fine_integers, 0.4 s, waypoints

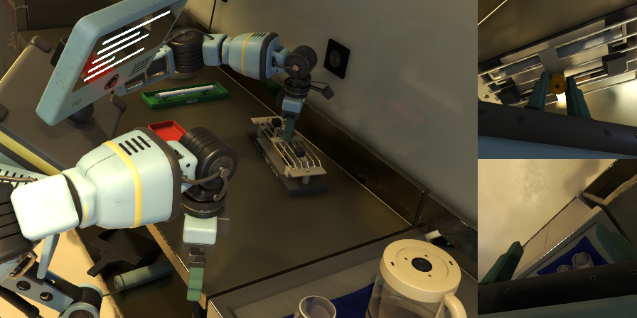R 425 -338 210, 0 0 -100, 0 100 0, 110. L 647 351 87, 0 0 -100, -24 -97 0, 25. Base. Camera 415 -1079 881, 6 85 -53, 99 -1 11
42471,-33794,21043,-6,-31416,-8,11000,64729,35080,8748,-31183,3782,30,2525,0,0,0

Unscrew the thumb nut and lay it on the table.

42432,-33784,21082,-7,-31423,-8,11000,64686,35016,8755,-29746,-10116,27,1919,-3,-9,-2
